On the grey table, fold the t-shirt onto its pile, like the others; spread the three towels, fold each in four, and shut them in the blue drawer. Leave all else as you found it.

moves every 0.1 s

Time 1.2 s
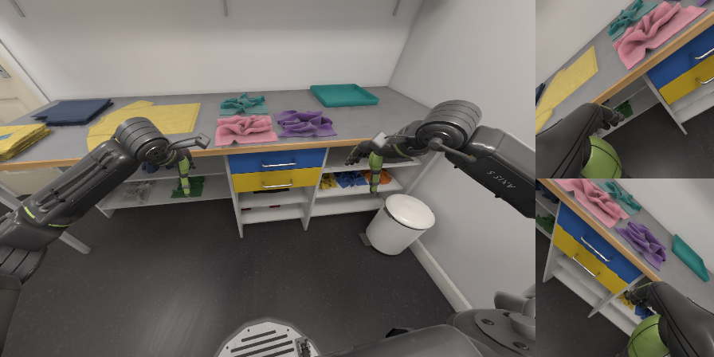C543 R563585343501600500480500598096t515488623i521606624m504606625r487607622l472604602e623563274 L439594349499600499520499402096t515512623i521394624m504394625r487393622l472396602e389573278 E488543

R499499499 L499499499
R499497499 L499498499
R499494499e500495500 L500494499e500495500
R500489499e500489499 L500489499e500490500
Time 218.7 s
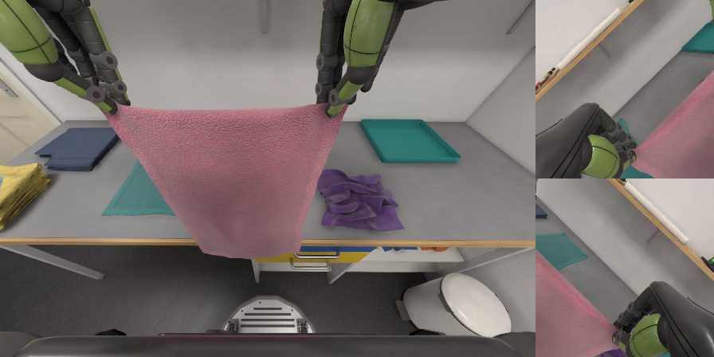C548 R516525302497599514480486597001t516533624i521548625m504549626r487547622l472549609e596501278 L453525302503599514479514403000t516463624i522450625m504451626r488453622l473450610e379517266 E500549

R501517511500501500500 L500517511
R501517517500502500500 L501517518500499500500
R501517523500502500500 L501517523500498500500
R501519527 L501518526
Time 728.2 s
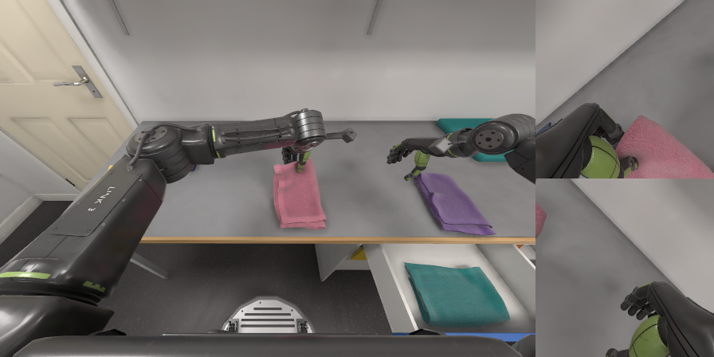C549 R601600346500600500478500598057t515511624i521583625m504583625r488583622l473585609e629556251 L523605354499600495500495400005t515472624i521453625m504452626r487452622l473451609e447556314 E500549

R497494496500497500500 L500485489501500500500
R497493496500497500500 L499484488501500500500
R497493496500496500500 L499483487501500500500
R496493495500496500500 L499483487502500500500
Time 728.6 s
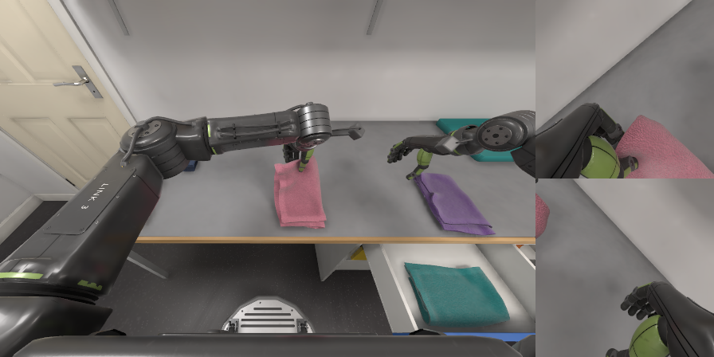C549 R599598345499600500473500596057t515511624i521583625m504583625r488583622l473585609e629556250 L524598350500600497500497400005t515472624i521452625m504452626r487452622l473451609e447553314 E500549

R497492495500496500500 L499482486
R497491495500496500500 L498481486501500500500
R496491494500496500500 L498481485501500500500
R495490494500495500500 L499480484501500500500
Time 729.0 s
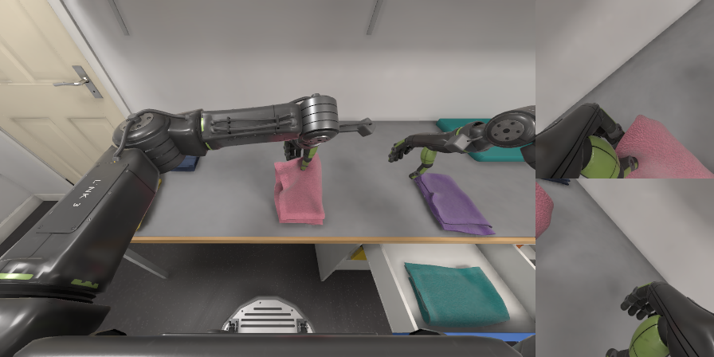C549 R598594343499600500467500594057t515511624i521583625m504583625r488583622l473585609e630555249 L523590344500600499500499400005t515472624i521452625m504452626r487452622l473451609e446550314 E500549

R495489493500493499500 L498477483501502500500e500484499
R494489493500492500500 L498475482500503500500
R493488492500492500500e501496499 L497475481500503500500
R494487493500492500500 L496478481500504500500e497482498
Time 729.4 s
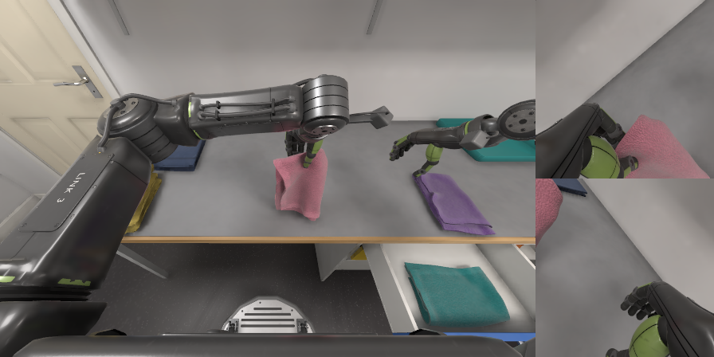C549 R596590340500600500456500590057t515511624i521583625m504583625r488583622l473585609e630554249 L523580336500600501495500400005t515472624i521452625m504452626r487452622l473451609e445543314 E500549

R494489493500492500500 L495485483499507500500e491483498
R493490493500492500500 L494492484499510500500e488491499
R494490494500493500500 L491495485500514500500e483496499
R495492494500495500500 L489497485499517500500
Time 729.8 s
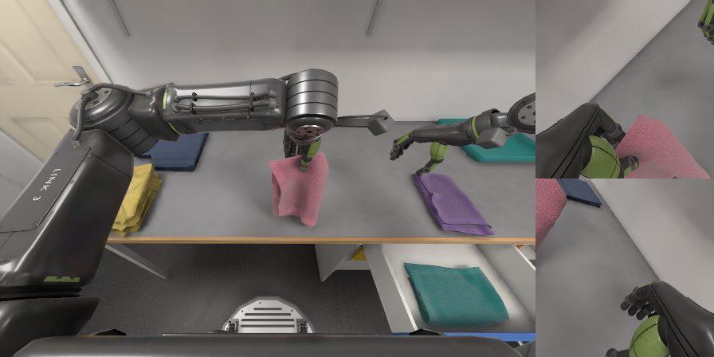C549 R594586338500600500446500584057t515511624i521583625m504583625r488583622l473585609e630554249 L520577330499600500478500402005t516472624i521452625m504452626r487453622l473451609e439538313 E500549

R495493494500495500500 L486497486499518500500
R495492495500495500500 L485497486499519500500
R495492495500495500500 L483498486499519501500
R496493495500495500500 L481498487499518501500e475514497
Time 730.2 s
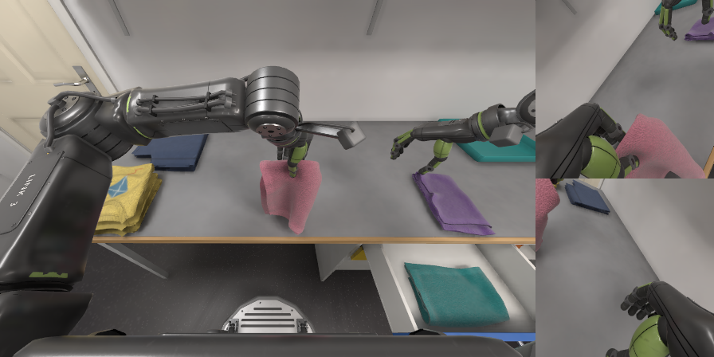C549 R592583336500600500440500580057t515511624i521583625m504583625r488583622l473585609e630553249 L513577324498600499451498413005t517471624i521451625m504452626r487453622l473451609e427541312 E500549

R496493495500494500500 L480498487499518500500t504455477e473513495
R495493495500494500500 L479499487499518500500e472510493
R494493495500495500500 L478498488500518500500
R495493495500495500500 L478498488500517500500
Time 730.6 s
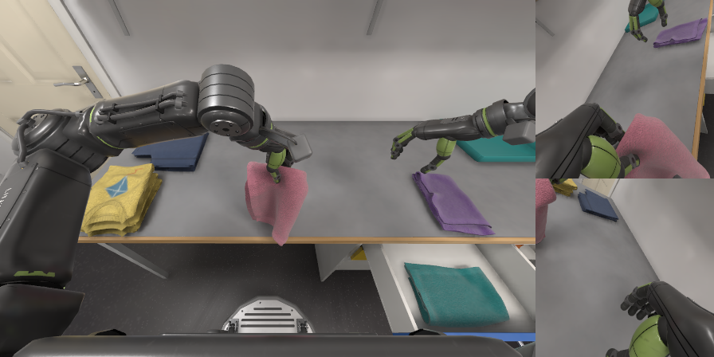C549 R591581334499600500433500574057t515511624i521583625m504583625r488583622l473585609e630553250 L504576319498600499429498429004t519470624i521451625m504452626r487453622l473451609e415546309 E500549

R495493495500495500500 L479499489499517501500
R495493494500495500500 L480499489499517501500
R495493494500495499500 L479499489499517501500
R494493494500496500500 L478499490499516501500t502456477
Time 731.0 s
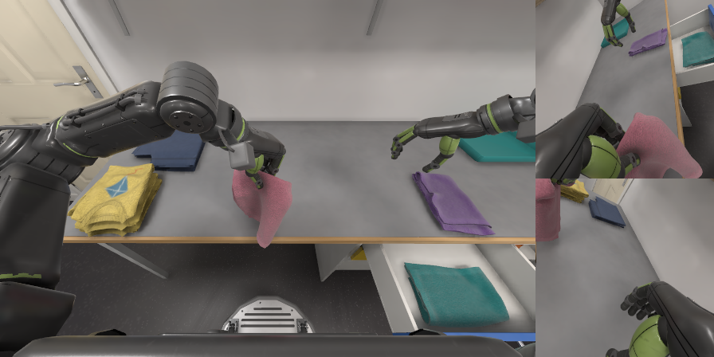C549 R589578332500600500428500569057t515511624i521583625m504583625r488583622l473585609e630553250 L495576314496600498414496450004t520470624i521450626m504453626r487453622l473451609e404550304 E500549

R493492494500496500500 L478500491499515501500
R493492494500496500500 L478500490500515502500
R493493495500496500500 L478500491500515502500
R493493494500496500500 L477500491499514502500
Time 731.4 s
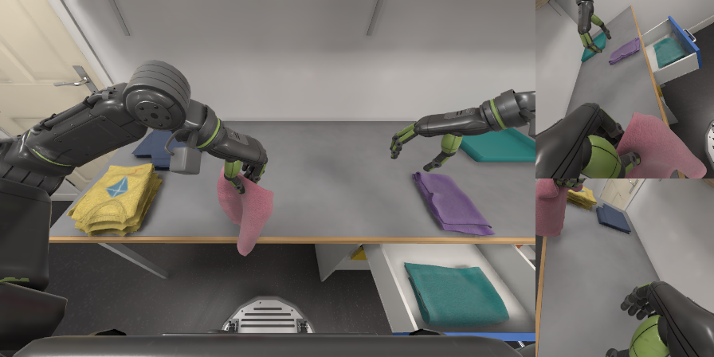C548 R586576330500600500424500564057t515511624i521583625m504583625r488583622l473585609e630553251 L486577311494600499405494470003t521469624i521450626m504453625r487453622l473451609e396553299 E500549

R493493494500496500500 L478500492499513501500
R493493495500496500500 L479500492500513501500
R493494495500496500500 L479500493500512501500
R493494495500497500500 L480501494499511501500
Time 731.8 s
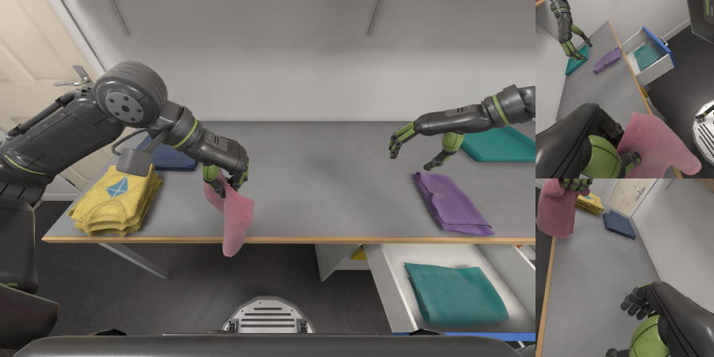C548 R584573328500600500420500560057t515511624i521583625m504583625r488583622l473585609e630553252 L477577308493600500401493489002t521469624i521450626m504454625r487453622l473451609e389556294 E500549

R494494495500497500500 L481500494499511502500e489499490
R494494496 L483500494500509502500
R496496497500499500500 L489500496500505501500
L496499498500502500500
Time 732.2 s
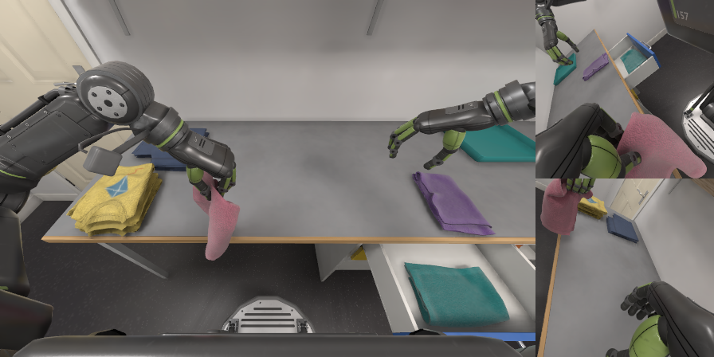C548 R582571327499600500418500558057t515511624i521583625m504583625r488583622l473585609e630553253 L471578306491600500400491500002t522469624i521450626m504454625r487453622l473451609e385556290 E500549

hold
hold
hold
hold
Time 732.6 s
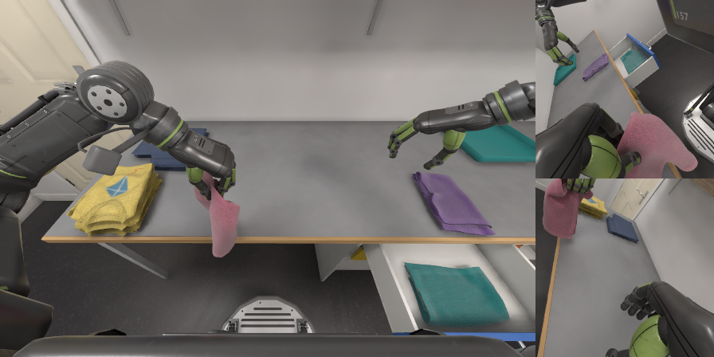C548 R582572327499600499418500558057t515511624i521583625m504583625r488583622l473585609e630553253 L471577306491600500400491500002t522469624i521450626m504454625r487453622l473451609e385556290 E500549

hold
hold
hold
hold
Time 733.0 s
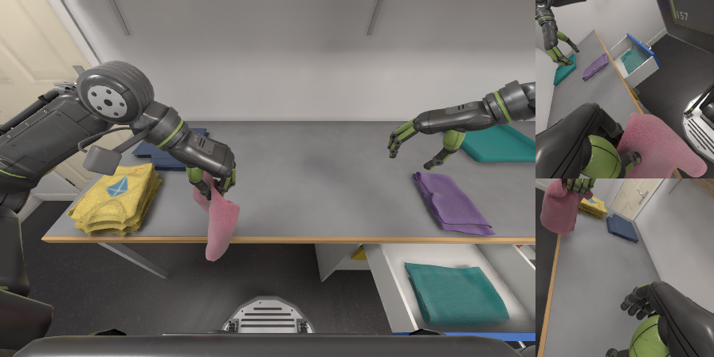C548 R582572327499600499418500558057t515511624i521583625m504583625r488583622l473585609e630553253 L471577306491600500400491500002t522469624i521450626m504454625r487453622l473451609e385556290 E500549

hold
hold
hold
hold
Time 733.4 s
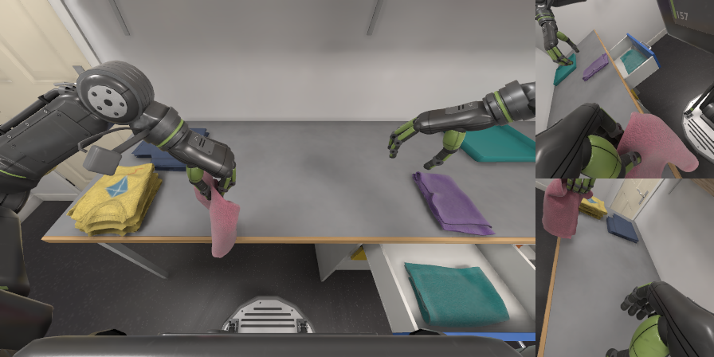C548 R582572327499600499418500558057t515511624i521583625m504583625r488583622l473585609e630553253 L471577306491600500400491500002t522469624i521450626m504454625r487453622l473451609e385556290 E500549

hold
hold
hold
hold
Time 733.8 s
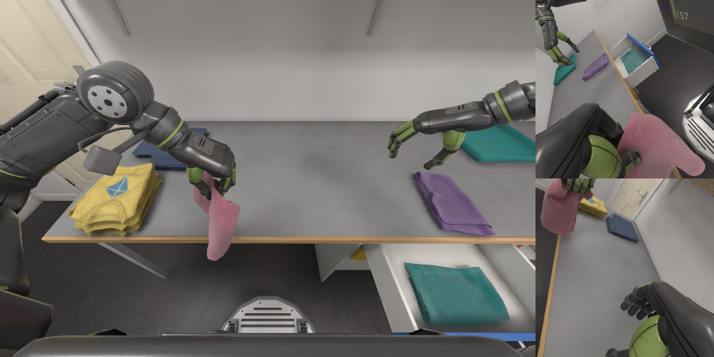C548 R582572327499600499418500558057t515511624i521583625m504583625r488583622l473585609e630553253 L471577306491600500400491500002t522469624i521450626m504454625r487453622l473451609e385556290 E500549

hold
hold
hold
hold
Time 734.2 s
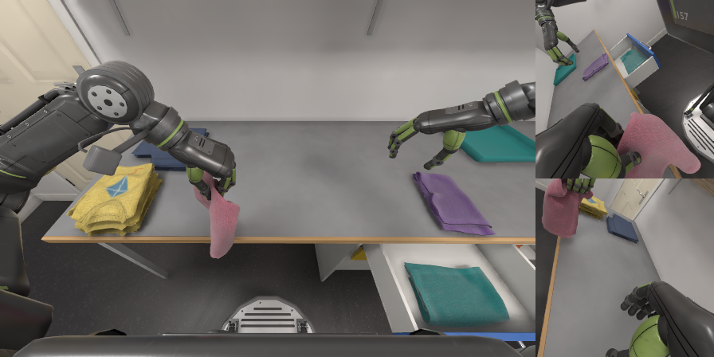C548 R582572327499600499418500558057t515511624i521583625m504583625r488583622l473585609e630553253 L471577306491600500400491500002t522469624i521450626m504454625r487453622l473451609e385556290 E500549

hold
hold
hold
hold
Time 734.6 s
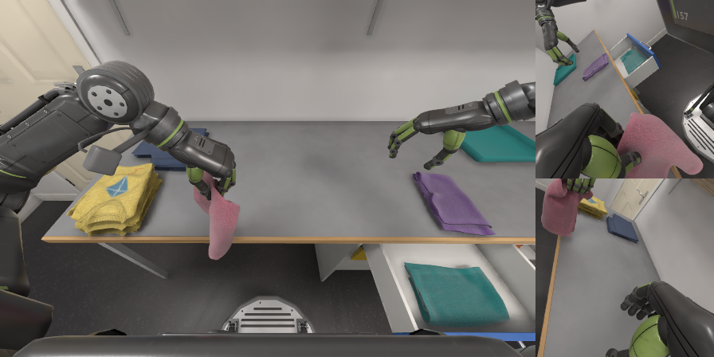C548 R582572327499600499418500558057t515511624i521583625m504583625r488583622l473585609e630553253 L471577306491600500400491500002t522469624i521450626m504454625r487453622l473451609e385556290 E500549

hold
hold
hold
hold
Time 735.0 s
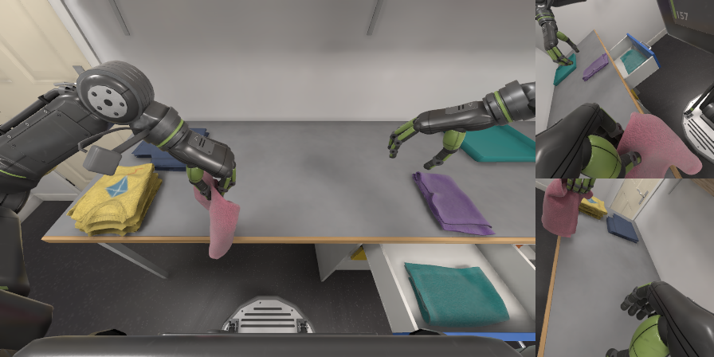C548 R582572327499600499418500558057t515511624i521583625m504583625r488583622l473585609e630553253 L471577306491600500400491500002t522469624i521450626m504454625r487453622l473451609e385556290 E500549

hold
hold
hold
hold
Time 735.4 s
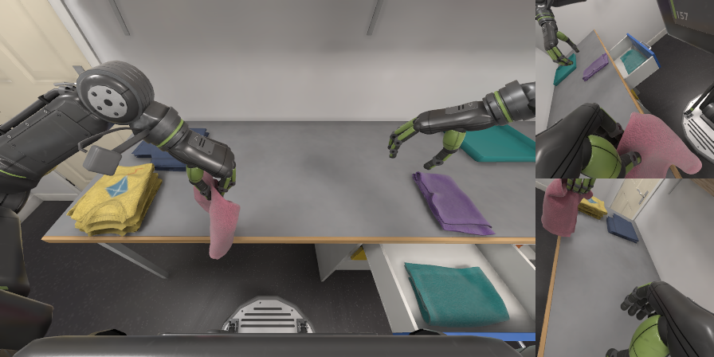C548 R582572327499600499418500558057t515511624i521583625m504583625r488583622l473585609e630553253 L471577306491600500400491500002t522469624i521450626m504454625r487453622l473451609e385556290 E500549

hold
hold
hold
hold
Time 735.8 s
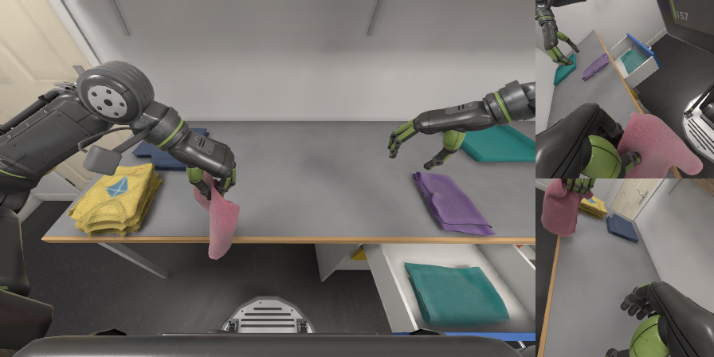C548 R582572327499600499418500558057t515511624i521583625m504583625r488583622l473585609e630553253 L471577306491600500400491500002t522469624i521450626m504454625r487453622l473451609e385556290 E500549

hold
hold
hold
B498497500
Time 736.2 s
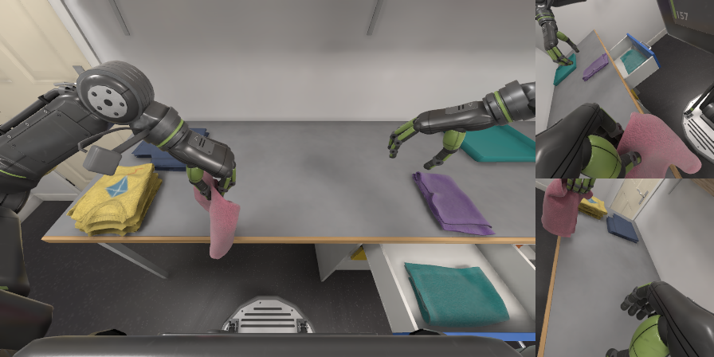C549 R582572327499600499418500558057t515511624i521583625m504583625r488583622l473585609e630553253 L471577306491600500400491500002t522469624i521450626m504454625r487453622l473451609e385556290 E500549

B491488500
B483477500
R505499495501500500500 B475466500
B469458500
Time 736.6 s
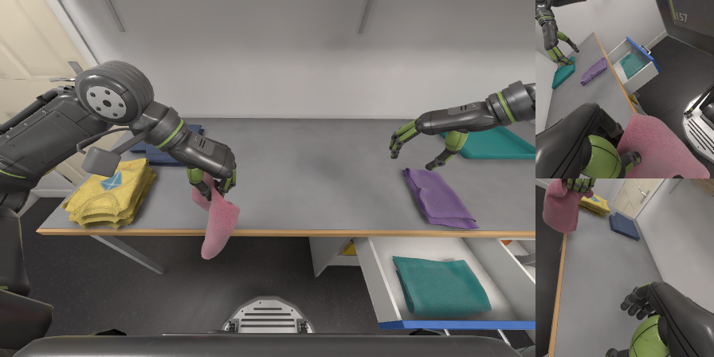C549 R583571326500600500418500558057t515511624i521583625m504583625r488583622l473585609e629552253 L472578305492600500400492500002t522469624i521449626m504454625r487453622l473451609e384555290 E500549

B465454501
B464453501
B466454500
B470460500
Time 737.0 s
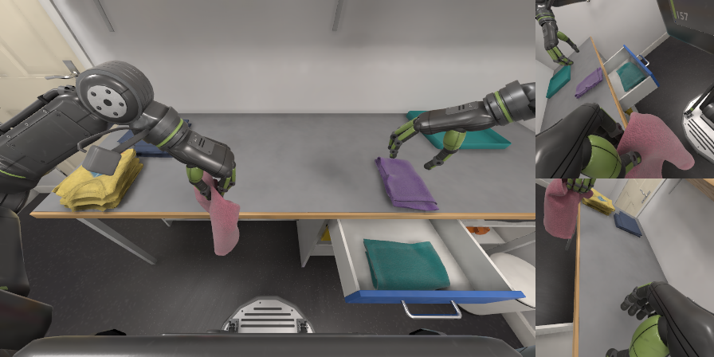C548 R582572328500600500418500558057t515511624i521583625m504583625r488583622l473585609e627553255 L471577307491600500400491500002t522469624i521450626m504454625r487453622l473451609e382556292 E500549

R497499501 B476468500
B483477500
B492488500
B498496500
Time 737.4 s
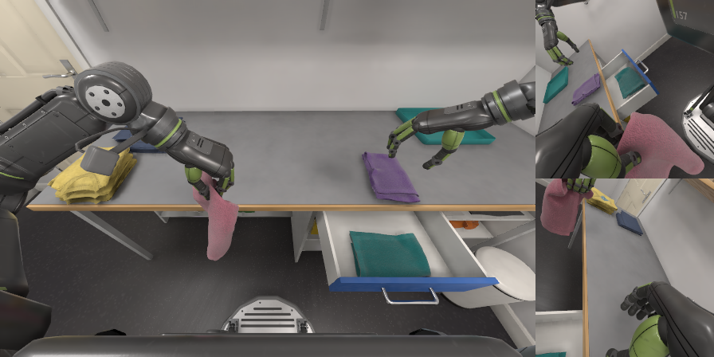C548 R581571328500600500418499558057t515511624i521583625m504583625r488583622l473585609e628553254 L470577307491600500400491500002t522469624i521450626m504454625r487453622l473451609e383556290 E500549

B501494500
B501485501
B500475501
B499468500
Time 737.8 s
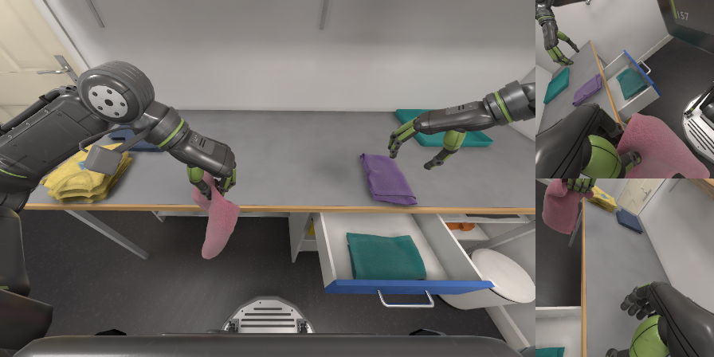C549 R583571327500600500418500558057t515511624i521583625m504583625r488583622l473585609e630553252 L472578306492600500400492500002t522468624i521449626m504454625r487453622l473451609e385556289 E500549

B499461499
B500455500
B500450500
B500447500
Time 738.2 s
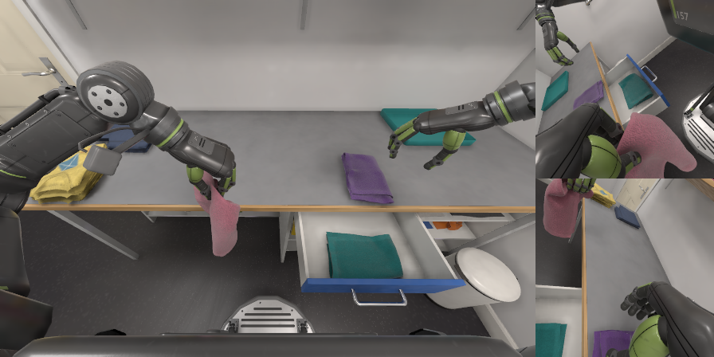C548 R582571327500600500418500558057t515511624i521583625m504583625r488583622l473585609e627553253 L472578306492600500400492500002t522468624i521449626m504454625r487453622l473451609e383556290 E500549

B500444500
B500441501
B500439500
B500439500
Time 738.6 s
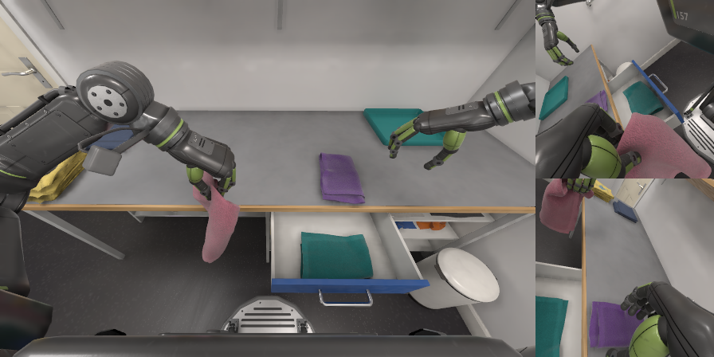C548 R582571327500600500418500558057t515511624i521583625m504583625r488583622l473585609e626553253 L471577306491600500400491500002t522468624i521449626m504454625r487453622l473451609e382556290 E500549

B500440500
B500442501
B500445500
B500449500
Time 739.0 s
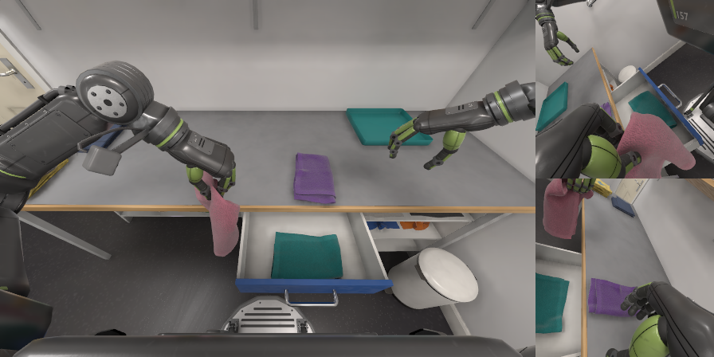C548 R582572327500600500418500558057t515511624i521583625m504583625r488583622l473585609e626553253 L471577306491600500400491500002t522469624i521449626m504454625r487453622l473451609e382556289 E500549

B500454500
B500460500
B500466500
B500473500
